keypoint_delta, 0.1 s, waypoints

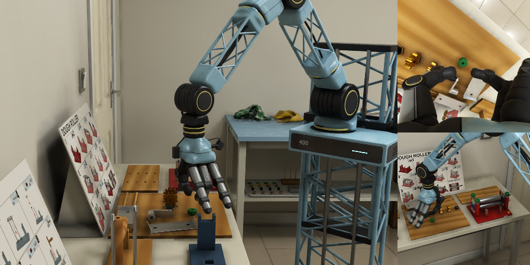R -7 478 1353, 1 100 1, 54 0 -84, 30, tips 0 -28 158, 30 125 157, 0 25 160, -30 119 162. Base. Camera 1404, 0 21 98, 100 -2 0

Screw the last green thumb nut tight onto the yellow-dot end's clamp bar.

R500514500497500502501499494t500501500i500499500m500499500r500503497 B499500500
